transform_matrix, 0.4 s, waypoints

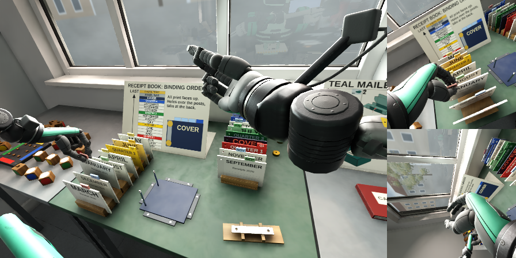R 454 204 1192, 9 90 42, 86 14 -48, 20, tips 15 29 124, 24 64 125, 6 65 125, -10 40 66, -21 39 60. L 347 585 904, 4 -25 -97, -99 -15 0, 0, tips 15 -39 124, 24 -53 125, 6 -53 125, -10 -40 63, -21 -39 57. Base. Head 30 24. Camera 166 46 1255, 70 45 -55, 49 -87 -10
right matrix: 0.497 0.863 0.087 0.454 -0.404 0.142 0.904 0.204 0.768 -0.484 0.419 1.192; gripper: 0.020; thumb: 0.015 0.029 0.124; index: 0.024 0.064 0.125; middle: 0.006 0.065 0.125; ring: -0.010 0.040 0.066; little: -0.021 0.039 0.060
left matrix: 0.149 -0.988 0.038 0.347 -0.957 -0.153 -0.246 0.585 0.249 0.001 -0.969 0.904; gripper: 0.000; thumb: 0.015 -0.039 0.124; index: 0.024 -0.053 0.125; middle: 0.006 -0.053 0.125; ring: -0.010 -0.040 0.063; little: -0.021 -0.039 0.057
base: 0.000 0.000 0.000
head: 0.521 0.418

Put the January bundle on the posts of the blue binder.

right matrix: 0.506 0.858 0.090 0.453 -0.405 0.144 0.903 0.225 0.762 -0.493 0.420 1.153; gripper: 0.021; thumb: 0.015 0.029 0.125; index: 0.024 0.065 0.125
left matrix: 0.160 -0.987 0.031 0.351 -0.952 -0.162 -0.260 0.582 0.261 0.012 -0.965 0.993; thumb: 0.017 -0.060 0.115; index: 0.022 -0.043 0.121; middle: 0.005 -0.044 0.120; ring: -0.010 -0.040 0.059; little: -0.020 -0.040 0.054
